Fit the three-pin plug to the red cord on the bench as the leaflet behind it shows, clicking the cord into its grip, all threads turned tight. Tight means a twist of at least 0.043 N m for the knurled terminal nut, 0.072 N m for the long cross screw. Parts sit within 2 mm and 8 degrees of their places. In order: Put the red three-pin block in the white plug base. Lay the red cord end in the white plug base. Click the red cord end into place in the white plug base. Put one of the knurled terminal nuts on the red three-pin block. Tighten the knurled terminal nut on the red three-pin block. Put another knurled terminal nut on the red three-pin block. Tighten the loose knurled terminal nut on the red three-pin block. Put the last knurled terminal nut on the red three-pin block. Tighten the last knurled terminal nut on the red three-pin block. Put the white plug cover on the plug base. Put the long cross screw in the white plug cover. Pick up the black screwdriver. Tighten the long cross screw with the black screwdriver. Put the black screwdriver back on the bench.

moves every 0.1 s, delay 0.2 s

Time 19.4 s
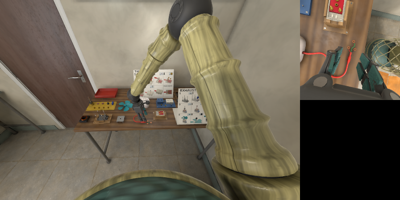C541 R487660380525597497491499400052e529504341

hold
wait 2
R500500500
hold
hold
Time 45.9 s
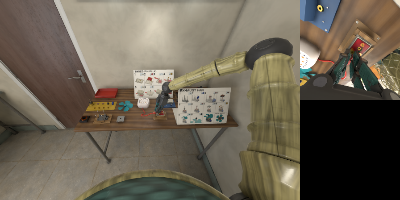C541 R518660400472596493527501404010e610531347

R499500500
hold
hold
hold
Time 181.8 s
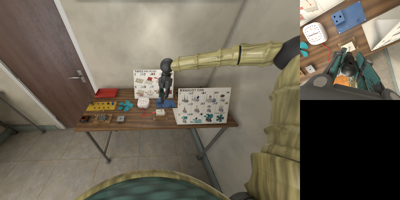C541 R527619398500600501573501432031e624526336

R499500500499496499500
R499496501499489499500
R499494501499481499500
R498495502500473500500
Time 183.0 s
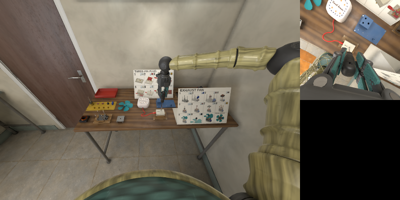C541 R524617400500600500593500536031e625533338

R496500498500446500500e502511503
R496500497500446500500e502511503
R497499496500446500500e502512503
R498499496500446499500
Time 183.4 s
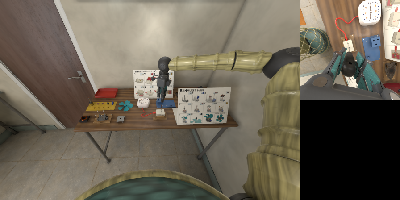C541 R523617399499600500539500592031e626538340

R499500496500446499500
R499500497500446500500
R500499497499447500500
R502499497499448499500
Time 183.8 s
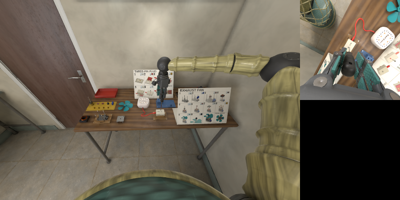C541 R522617398500600500461500592031e627542341

R502499498500449500500e505511500
R502499499500448500500
R503500499500448500500
R502500499500448500500
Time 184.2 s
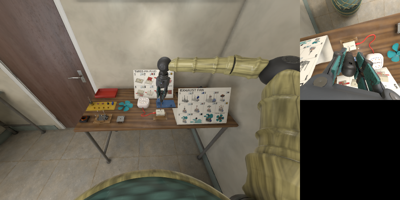C541 R523617396500600499408500539031e629545341

R502500500500448499500
R502499501500449499500e502509501
R502499501500456500500
R502500501500465500500
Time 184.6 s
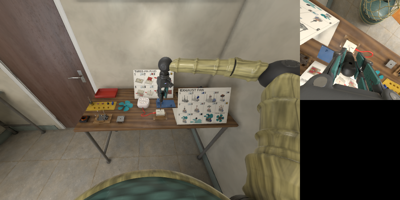C541 R524617396500600499411500455031e630549341

R501499501500479500500
R499499500500492500500
R499499500
hold
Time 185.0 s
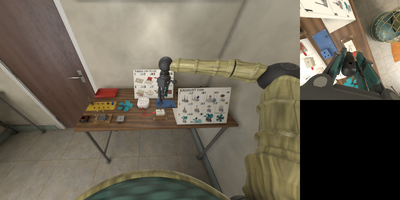C541 R525617397500600499437500422031e631551341

hold
hold
hold
R501500499
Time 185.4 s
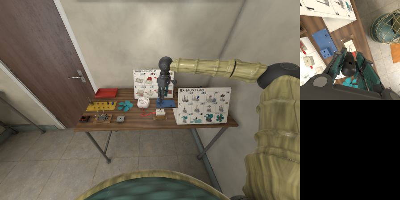C541 R525617397500600499438500421031e631551341

R503501498
R504502498
R504503498500499500500
R502504498
R500504499
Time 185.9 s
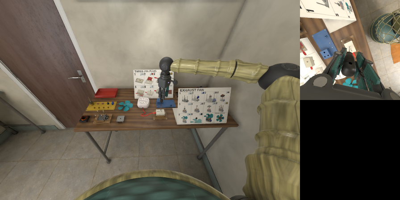C541 R526617397500600500438500422031e632551340

R499504499
R499503499
R500503500
R500503500
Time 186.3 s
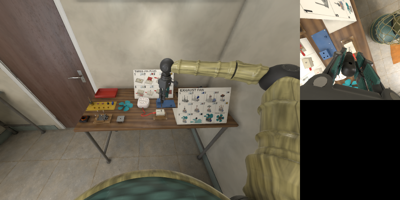C541 R527619396500600499439500421031e632552340

hold
hold
R498503499500518500500
R497503498500536500500
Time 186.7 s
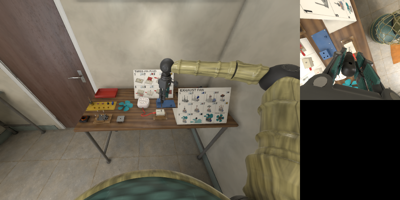C541 R527619396500600500439500421031e633552340

R496503499500546500500e498497501
R496503499500550500500e497498502
R496503500500551500500
R496503500501551500500
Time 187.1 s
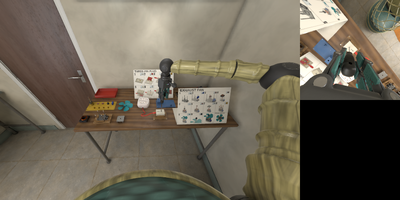C541 R526619396500600499411500454031e632550340

R496503501501552500500
R497503502501552500500
R497503503500553500500e496495501
R497503503501554500500
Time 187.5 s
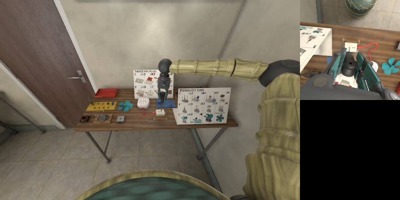C541 R524619396500600499407501536031e629546341

R498503503501554500500
R499503504501554500500
R500503505500554500500e498495500
R500503504500554500500e497494500
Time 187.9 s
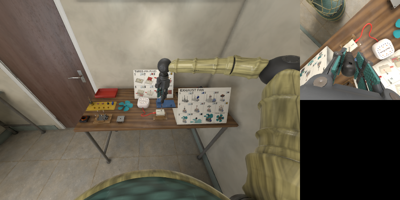C541 R523619397500600499459501591031e627542341

R501504504501554500500e496493500
R501504503501554499500e497492499
R502504503501547499500
R502504502501536500500
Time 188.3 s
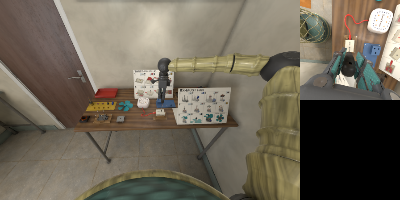C541 R523619399500600499527501596031e626540341

R502503501500521500500
R501503501500509500500
hold
hold
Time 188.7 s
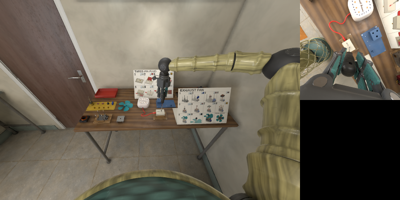C541 R524619399499600499572501570031e626537340

R499499499501495499500
R499496499501489500500
R499495499501481500500
R499496498500473500500
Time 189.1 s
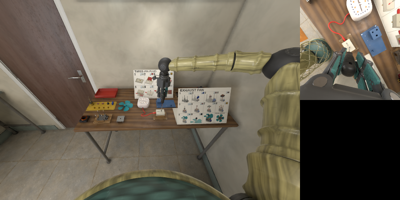C541 R524619399500600499571501570031e626537340

R498497497500464500500
R497499497500458500500e501510503
R497500497500453499500
R498499497500450499500
